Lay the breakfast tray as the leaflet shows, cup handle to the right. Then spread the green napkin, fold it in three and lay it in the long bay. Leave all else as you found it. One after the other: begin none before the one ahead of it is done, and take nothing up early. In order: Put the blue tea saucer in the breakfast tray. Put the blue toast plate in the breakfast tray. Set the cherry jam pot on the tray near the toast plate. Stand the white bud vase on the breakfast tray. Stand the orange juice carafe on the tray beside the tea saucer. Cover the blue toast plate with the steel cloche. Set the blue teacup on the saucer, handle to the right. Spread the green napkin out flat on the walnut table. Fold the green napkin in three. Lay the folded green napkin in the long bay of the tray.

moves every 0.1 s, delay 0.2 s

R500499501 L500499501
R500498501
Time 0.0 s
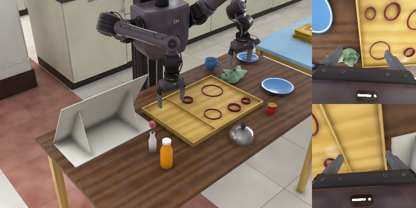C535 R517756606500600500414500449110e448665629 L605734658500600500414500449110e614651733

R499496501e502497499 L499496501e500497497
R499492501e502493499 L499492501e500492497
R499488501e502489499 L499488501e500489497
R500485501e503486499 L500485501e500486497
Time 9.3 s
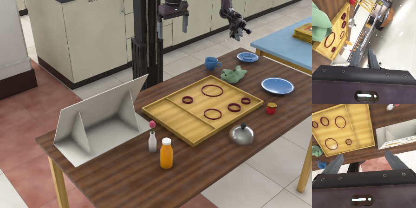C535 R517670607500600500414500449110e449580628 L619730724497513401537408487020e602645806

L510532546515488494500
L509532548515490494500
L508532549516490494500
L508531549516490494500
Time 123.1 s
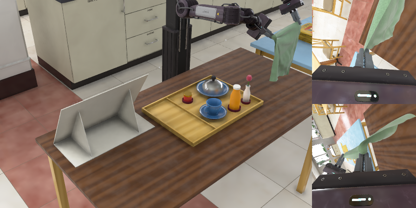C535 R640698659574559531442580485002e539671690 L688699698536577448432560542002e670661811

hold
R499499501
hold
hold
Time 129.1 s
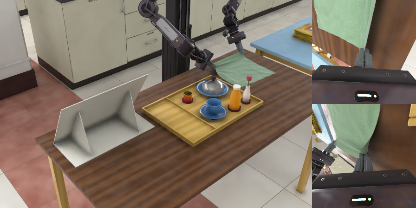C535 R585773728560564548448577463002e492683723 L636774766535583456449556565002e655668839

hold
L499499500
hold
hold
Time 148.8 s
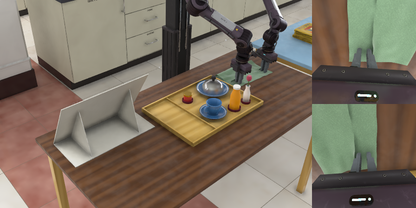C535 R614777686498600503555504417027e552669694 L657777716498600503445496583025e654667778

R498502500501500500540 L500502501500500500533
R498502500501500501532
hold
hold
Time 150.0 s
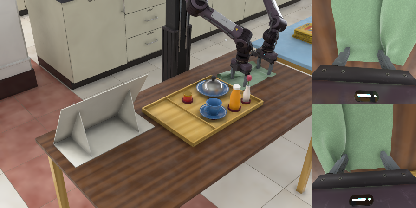C535 R614776686498600503555504417085e552669694 L657777716498600503445497583073e654667778

R500479487499500499460 L507478492500499499490
R501479477498499499460 L514479486499499498466
R503484471498499498460 L520483481498499498500
R504489473 L518489483498499499500
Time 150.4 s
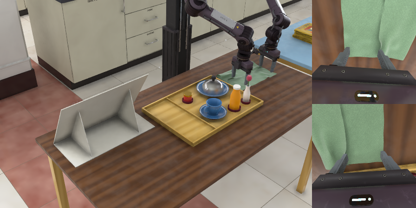C535 R615769679498600501556502417085e549666689 L661769712499600502444498583073e656665777

R503493481499499499500 L512493488
R501496491499499499461 L506496495
L501498500499500499500
hold
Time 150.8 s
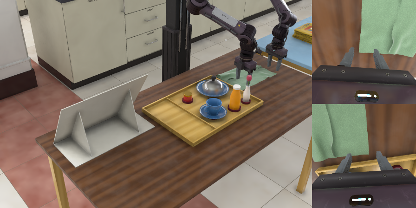C535 R616766670500600500557500418049e550663687 L667766706500600501443499582039e655661771

hold
R499499501
hold
hold
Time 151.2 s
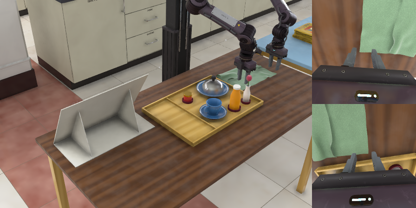C535 R616766670500600500557500418039e550663687 L667766706500600500443500582039e655662772

hold
hold
hold
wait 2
L499498502
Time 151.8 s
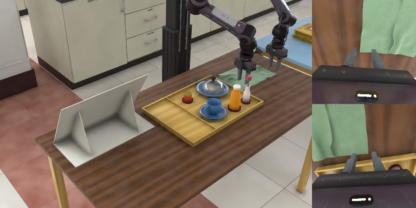C535 R616766670500600500557500418039e550663687 L667766706500600500443500582039e655662772

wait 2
L499499502
hold
R499500501
R500504502500500501500 L498503501500499501500
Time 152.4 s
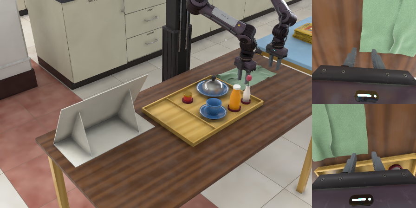C535 R616766670500600500557500418039e550663687 L667766707500600500443500582039e656662773

R500509502501499501500 L499509501501499501500
R501514502501499501500 L500514501502499501500
R501518502501500501500 L500516500
R501517502501500501500 L502514497499500500500e472497472
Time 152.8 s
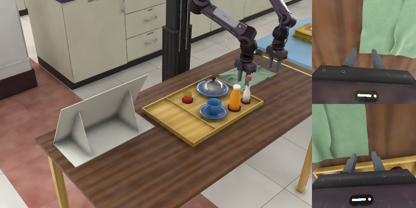C535 R616770671499600501557502418039e555663690 L668771706499600502442498582039e651662767

R499513502 L500512502500500500500e479499482
R499507502 L494511510502500501500
R498503502500499500490 L494506508501500501490
R497501503 L497501505e501504504
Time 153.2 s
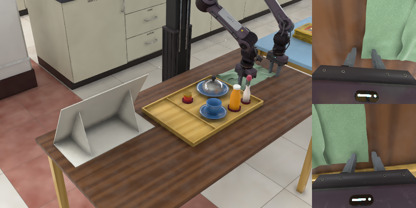C535 R617777671498600503557503418038e564663697 L668777706498600503442496582039e642661759

R497502503500500500481e499502502 L497501505501500500480e502506507
R497501504e494504499 L497501506e503506508
R496501504501500500471e495504499 L496501506501500501471e503506508
R495501505 L496501507
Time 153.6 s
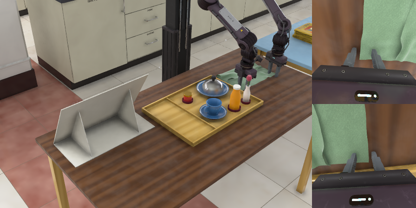C535 R617777670498600502558503418031e565663698 L668777706499600502442497582031e643663762

R496501503500500500492 L497501506500499500492
R496501503 L498501505500499500495e503507509
R496501503500500500495 L499501505e502506509
Le500503504
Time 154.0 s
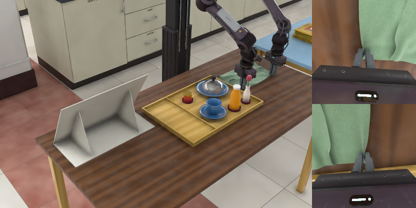C535 R617777672498600503558503419006e563664697 L667777707498600503442496581002e644665765

hold
hold
hold
R497500502 L499500505
R497499502 L499499505
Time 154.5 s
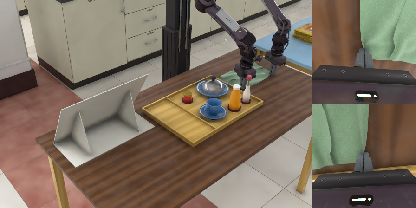C535 R617777672498600503558503419002e562665697 L667777707497600503442496581002e644666767

R497497502 L499497504
R497496502 L500496504
L500496503
L499496502
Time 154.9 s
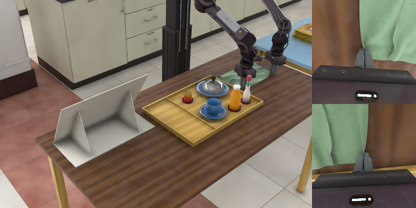C535 R617777672498600503558504419002e560665696 L667777708497600503442496581002e645667769

R497497501
hold
hold
hold
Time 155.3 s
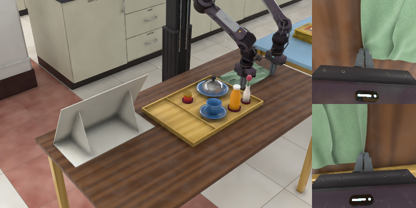C535 R617776672498600503558504419002e560665696 L667776708497600503442496581002e646667769

hold
R497494501498501498500 L500494503498500498500
R495490503496501497500 L499489505495500496500
R491487506493500495500 L496486509493500494500
R490484508491500493500 L494484512492500493500e515510545
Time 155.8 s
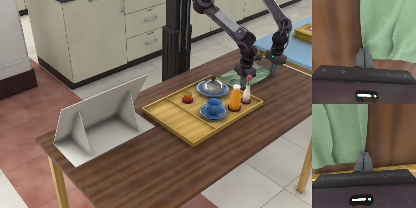C535 R616775672499600501557501418002e553667692 L667775708499600501442499581002e649671776

R489483510489500492500 L493483513490501492500
R487483513487500491500e459500487 L492483516487500490500
R485484516484500489500 L489484519485500488500
R483488519483500488500 L486488522483500487500
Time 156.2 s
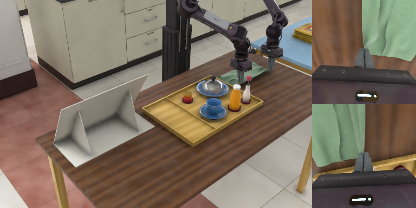C535 R613768676510599486557483419002e533669686 L664768712510599486444517581002e655675799

R481494522482500487500 L484494523482500486500
R481501523482501487500 L483501524483500487500
R481509523483501488500 L484509524484500488500
R483514520486500489500 L486514522486499489500
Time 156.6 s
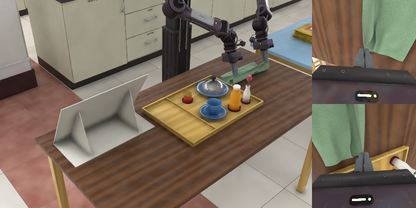C535 R607764685527589462551454428002e520666683 L657764721526588462449547573002e660671820

R485516516489500492500 L488517520489499491500
R488515512492500495500 L490515515492500493500
R492512509495500497500 L494511510
R495507505497500498512 L497507506498500498512
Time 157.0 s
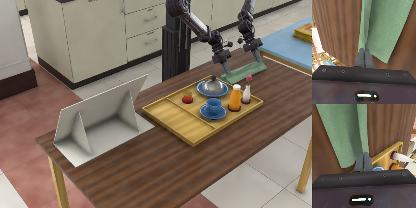C535 R600770694538576447543435438002e530667684 L652770730537576446456565562002e657673823

R497503502
hold
hold
hold
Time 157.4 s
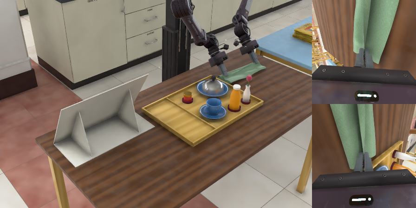C535 R599773696540573444541431440002e532669686 L650773732539573444458568560002e656674823

hold
hold
hold
hold
hold
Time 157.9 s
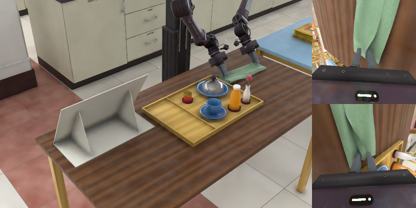C535 R599773696539573444542431440014e532669686 L651773732539573444458568560014e656674823

L499500500
L499500499
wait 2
L499500501
hold
R497499503 L497499504
R494499506501500501500 L495498507
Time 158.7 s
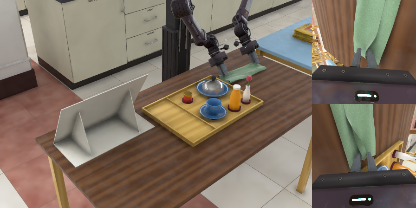C535 R599773696539573444542431440014e532669686 L651773731539573444458568560014e655674823

R491495510503500503500 L491495511503500502500
R489491513506500505500 L488491514507500504500
R489488513511502506500e472495493 L490487515510499507500
R491485510514506507536 L492484514512499509500
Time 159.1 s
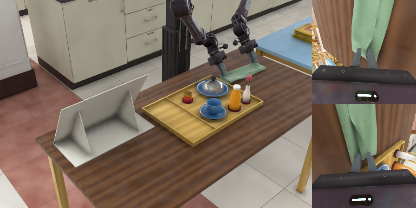C535 R596772699537576446544435438014e528668685 L648772735537576446457565562014e657672826

R495486503514513505500 L497484513511500508500
R498491497513519502500 L500487514508501506500
R500495494512524500500 L503489514506500505500
R502496493511527499500 L504490514505500504500
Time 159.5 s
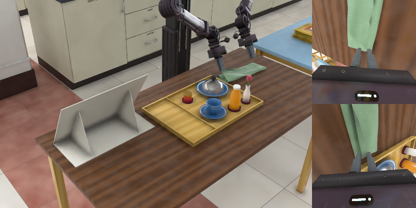C535 R594766702524588459538452421021e513670688 L646765741529587460450549571014e661666832

R502497492510527499500 L505491513504500503500
R502498491510527498500 L505492513504500503500
R503497492510528498500 L504492513504500503500
R502497492510528499500 L505491513504500503500
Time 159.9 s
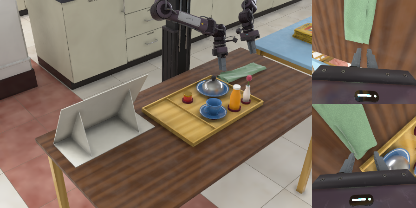C535 R594765699511594467502467406050e507679702 L648761747524591466448541574014e663662836

R503497492509527499500 L505491513504500503500
R503497492509528498500 L504491513504500503500
R503496493510528498500 L504491513504500503500
R502496493510527499500 L504491513504500503500
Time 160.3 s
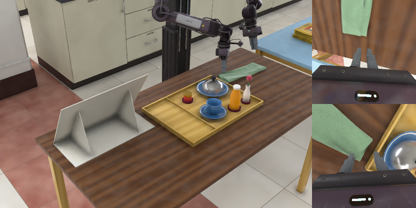C535 R596764696502598479462482410050e510687719 L651758753520594472446534577014e665657840

R503497493509526499500 L504491513504500503500
R503497494508525498500 L504492512504500502500
R502497496507519499500 L503494509503500501500
R500498497505512500500 L501496506502500501500
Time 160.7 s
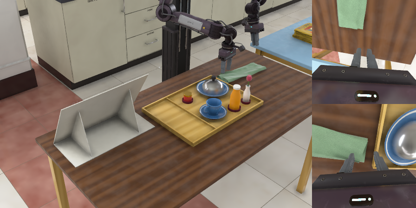C535 R597763693499600494428495431050e518690732 L653754758516596478445527579014e667654842

R500499498502506499500
hold
hold
hold
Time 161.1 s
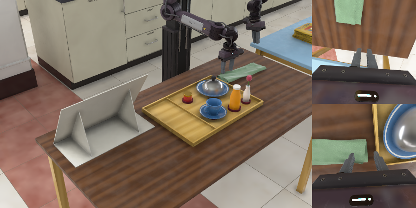C535 R598762692500600501417500444050e522691735 L654753760515597480444525579014e667653842

L499499500
hold
R499499499
hold
R499499500
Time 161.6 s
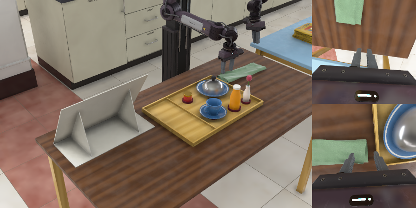C535 R598762691500600500418500443050e522691735 L654753760515597480444525579014e667653842

hold
R499499500
hold
R499502501
R499507503500501500500
R498515506500502499500
R498523509501502498500
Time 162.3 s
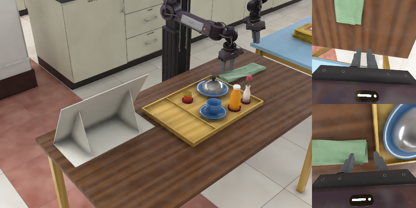C535 R598763692500600500417500444050e522691735 L654753760515597480444525579014e667653842

R497526509501502498500
R498523507501501498500
R498518504
R499511502
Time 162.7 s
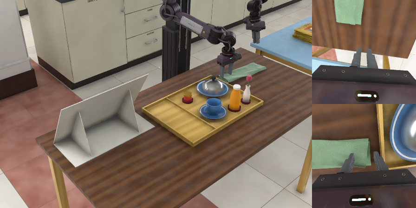C535 R598773695502600502416502446050e521691734 L654752760515597480444525579014e667653842

R499505500500501499488
R499501500
R500501501500500500475
hold
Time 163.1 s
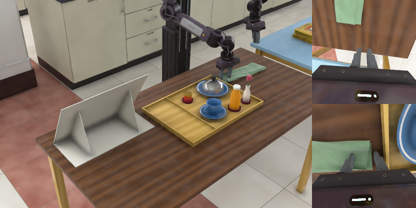C535 R598777696503600502416504447050e521691733 L654752760515597480444525579014e667653842

R500501501500500500490
R499502501500500500490
R499502501500500500490
R498502500500500500492
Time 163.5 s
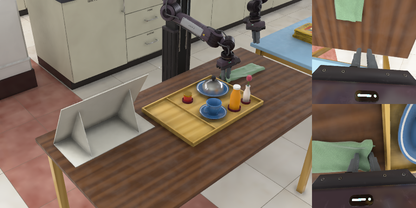C535 R599777696503600502416504446018e522691733 L654753760515597480444525579014e667653842

R498502500500500500492
R498502501
hold
hold
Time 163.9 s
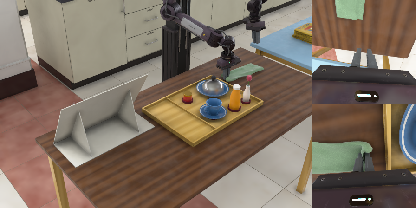C535 R599777696504600502416504446005e522691733 L654753760515597480444525579014e667653842

hold
R498500501
R498498501
R498497500
R499497500500500500495
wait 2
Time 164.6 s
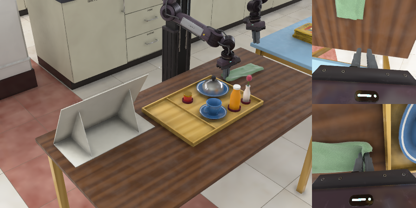C535 R599776696503600502416504446004e521691733 L654753760515597480444525579014e667653842

hold
hold
hold
hold
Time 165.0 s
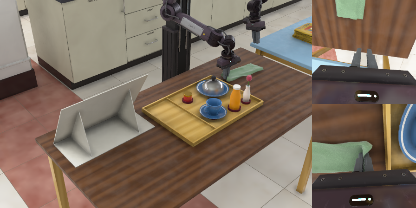C535 R599776696503600502416504446003e521691733 L654753760515597480444525579014e667653842

hold
hold
R498500500
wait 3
R499495501499500500500
R501489502497500499500
R503481503494501497500
R505473505493501496500
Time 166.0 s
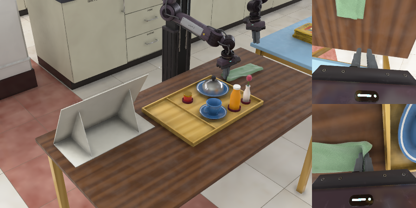C535 R599775697503600501416503446003e520691734 L654753760515597480444525579014e667653842

R508466507492502495500
R510462508492503494500
R513459509492504493500
R515457510492505492500
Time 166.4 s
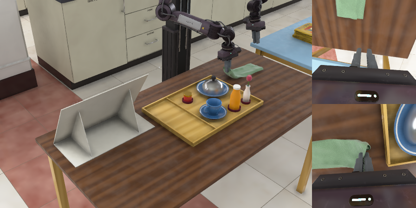C535 R602762699509599489415502448003e512690732 L654752760515597480444525579014e667653842

R517455510492507491500
R518454509492509489500
R520453507493511487500
R522452504493513486500
